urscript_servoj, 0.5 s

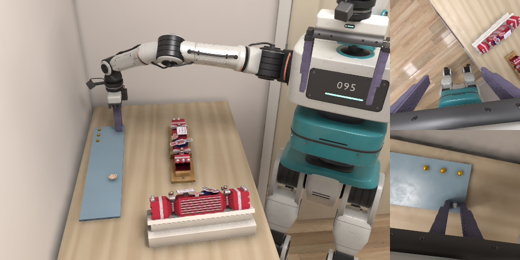R joints 112 60 114 55 -126 -63 -46, 135 -790 20, 0 -1 -100, -85 -53 0, 26. L joints 149 0 -109 60 149 -106 58, 372 -13 459, 0 0 -100, 0 -100 0, 128. Torso joints 380. Base. Camera 1179 25 856, -76 -35 -55, -42 91 0
servoj([1.9578, 1.0387, 1.9811, 0.9676, -2.2065, -1.1074, -0.7973]) # right
rq_move(203) # right
servoj([2.5996, 0.0024, -1.9054, 1.0491, 2.6082, -1.8563, 1.0204]) # left
rq_move(0) # left
set_torso([0.380])
set_base([0.000, 0.000, 0.0000])

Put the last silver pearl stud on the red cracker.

servoj([1.9597, 1.0417, 1.9790, 0.9639, -2.2065, -1.1119, -0.7980]) # right
rq_move(255) # right
